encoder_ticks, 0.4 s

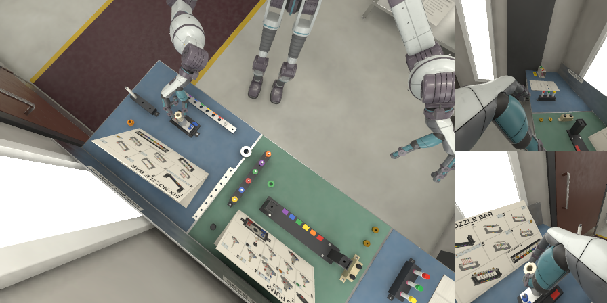R joints 27 44 -12 120 7 -82 109, 699 -390 1007, 62 25 -74, 36 -93 -1, 14, tips 21 33 153, 23 80 155, 9 56 79. L joints 52 48 -9 114 19 -101 97, 744 484 1235, 62 -16 -77, -26 -97 0, 119, tips 21 14 152, 30 -130 154, 6 -130 154. Torso joints 530. Base. Camera 990 -75 2014, -18 -6 -98, -25 97 -1
2352,2547,1907,3416,2123,1117,3290,14,21,33,153,23,80,155,9,56,79,2644,2592,1946,3340,2266,903,3156,119,21,14,152,30,-130,154,6,-130,154,530,0,0,2048

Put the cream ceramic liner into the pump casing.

2323,2540,1894,3393,2092,1160,3310,15,21,32,153,23,81,155,9,56,79,2644,2592,1947,3340,2266,903,3156,119,21,14,151,30,-130,154,6,-130,154,530,0,0,2048
